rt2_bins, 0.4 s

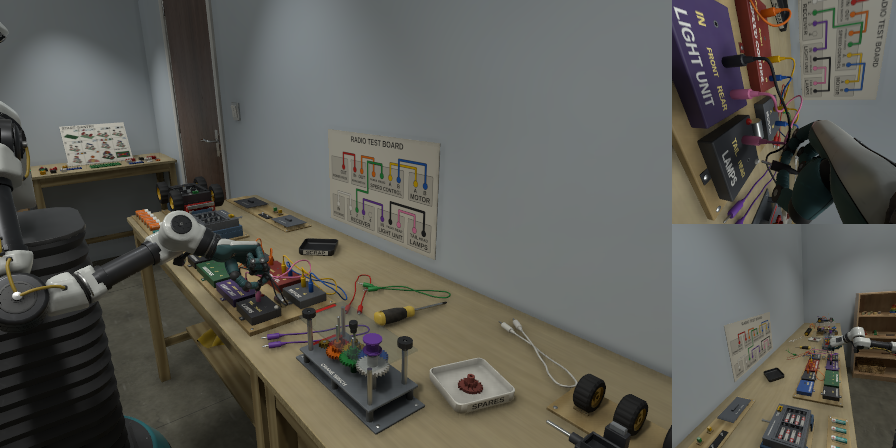R 458 -458 89, 24 -66 -71, 96 28 7, 1, tips 18 36 106, 21 56 108, 7 46 61, -10 44 55, -22 43 50. Base. Camera 78 -1322 533, 53 79 -31, 82 -57 -3

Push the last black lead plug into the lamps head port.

0 136 120 122 128 128 128 255 129 129 127 128 128 128 128 127 129 128 128 129 128 127 129 128 128 128
